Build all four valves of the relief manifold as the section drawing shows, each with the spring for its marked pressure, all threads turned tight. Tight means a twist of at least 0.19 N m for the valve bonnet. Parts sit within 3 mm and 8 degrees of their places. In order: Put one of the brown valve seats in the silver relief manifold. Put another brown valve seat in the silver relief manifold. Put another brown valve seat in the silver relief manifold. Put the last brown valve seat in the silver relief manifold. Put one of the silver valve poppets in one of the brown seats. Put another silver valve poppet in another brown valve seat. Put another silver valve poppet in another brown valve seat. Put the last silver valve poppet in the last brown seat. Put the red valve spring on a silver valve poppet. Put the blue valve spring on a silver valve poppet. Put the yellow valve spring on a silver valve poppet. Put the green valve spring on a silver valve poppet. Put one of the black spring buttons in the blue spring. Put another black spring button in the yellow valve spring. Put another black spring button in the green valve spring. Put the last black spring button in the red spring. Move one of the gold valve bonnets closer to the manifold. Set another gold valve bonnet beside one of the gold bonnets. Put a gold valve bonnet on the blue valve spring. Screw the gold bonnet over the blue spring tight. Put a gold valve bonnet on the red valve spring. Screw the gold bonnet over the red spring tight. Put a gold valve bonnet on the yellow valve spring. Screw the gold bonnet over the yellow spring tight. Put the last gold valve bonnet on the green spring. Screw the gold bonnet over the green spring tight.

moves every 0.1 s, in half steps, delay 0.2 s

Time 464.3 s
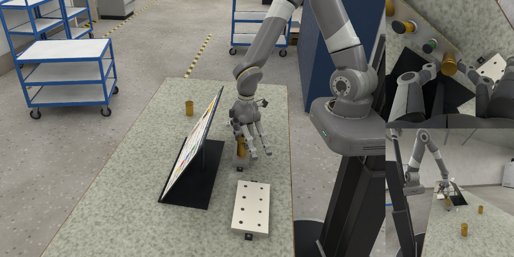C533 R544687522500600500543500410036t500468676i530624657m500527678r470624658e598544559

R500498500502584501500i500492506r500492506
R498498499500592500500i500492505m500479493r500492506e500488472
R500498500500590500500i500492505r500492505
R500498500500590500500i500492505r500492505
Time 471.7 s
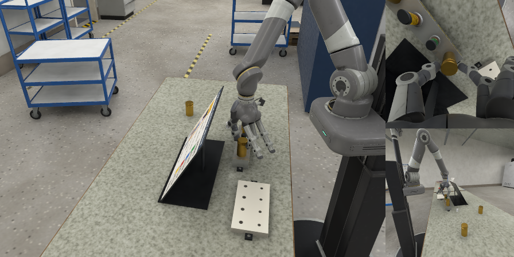C533 R543687522500600500558500419039t500467676i530623658m500530678r470623659e599545561

Rt500502500i500501499m500496499
Rt500507498i500499501m500489496r500498502
Rt500513496i500495504m500482493r500494505
R500500500500506500500t500514495i500491507m500480492r500490508
R500500500500540500500t500515496i500491507m500479493r500491507
R500498500500578500500t500514496i500492506r500492506e499488474
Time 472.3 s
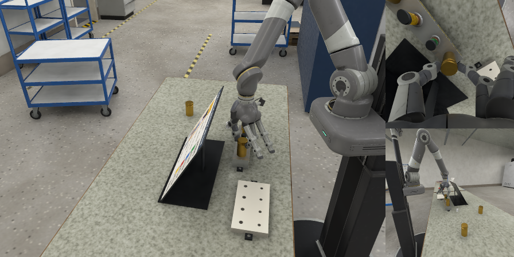C533 R544687522500600500558500418034t500469676i530620661m500526678r470621661e598545561

R501498498500592500500i500492505r500492505
R500498500500588500500i500492505r500492505
R500498500500554500500i500492505r500492505
R500498500500518500500i500492505r500492505
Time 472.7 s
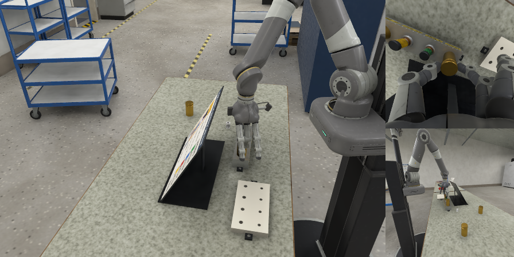C533 R543687522500600500504500400033t500469676i530609669m500526678r470610668e598543557

Ri500492504r500492505
hold
Rt500517495m500476491r500497501
R500500500502506501500t500522492i500497501m500468486
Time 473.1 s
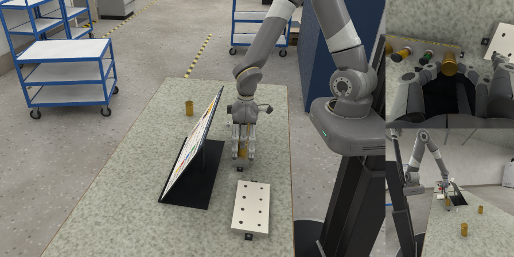C533 R543687522500600500489500401033t500470676i530600674m500526678r470601674e598542554

R500500500502518501500t500523492i500497501m500466485
R500498500500552500500t500523492i500497501r500497501
R500498500500578500500r500496502e501492479
R500498500500556500500
